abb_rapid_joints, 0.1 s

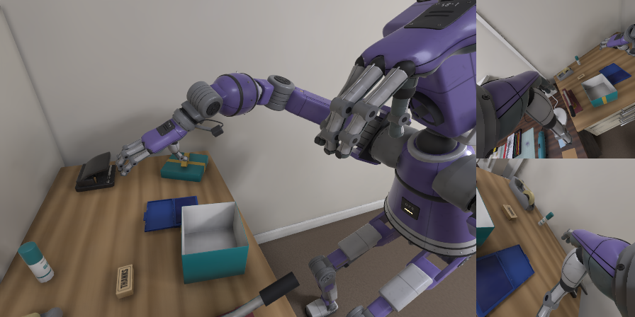R joints 146 42 -107 71 82 -50 10, 734 -271 130, 21 -21 -95, 93 34 13, 96, tips 15 -36 106, 21 130 107, 4 130 108, -13 131 104. L joints 163 29 -72 90 90 -108 61, 492 80 368, 0 0 -100, -100 0 0, 96, tips 15 12 123, 21 -106 124, 4 -106 125, -13 -107 122. Torso joints 273. Camera 730 244 465, -35 -78 -52, -93 36 8
T_ROB_R: MoveAbsJ [145.5,42.2,-107.0,70.5,82.2,-49.7,10.1], vmax, fine, tool0;
T_ROB_R: g_MoveTo 96.0;
T_ROB_R: Set_thumb [15.3,-36.2,106.0];
T_ROB_R: Set_index [21.1,129.8,107.1];
T_ROB_R: Set_middle [3.8,130.3,107.9];
T_ROB_R: Set_ring [-12.7,131.1,104.2];
T_ROB_L: MoveAbsJ [163.0,29.0,-71.8,89.8,90.0,-108.3,60.9], vmax, fine, tool0;
T_ROB_L: g_MoveTo 96.0;
T_ROB_L: Set_thumb [15.0,12.0,123.1];
T_ROB_L: Set_index [21.1,-105.6,124.2];
T_ROB_L: Set_middle [4.0,-106.2,125.3];
T_ROB_L: Set_ring [-12.5,-106.9,121.5];
Set_torso [272.8];

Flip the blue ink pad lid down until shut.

T_ROB_R: MoveAbsJ [145.4,39.3,-106.2,66.6,85.5,-58.1,21.3], vmax, fine, tool0;
T_ROB_R: Set_thumb [14.9,-36.8,106.5];
T_ROB_R: Set_index [21.0,129.5,107.2];
T_ROB_R: Set_middle [3.8,130.7,108.7];
T_ROB_R: Set_ring [-12.6,131.0,104.8];
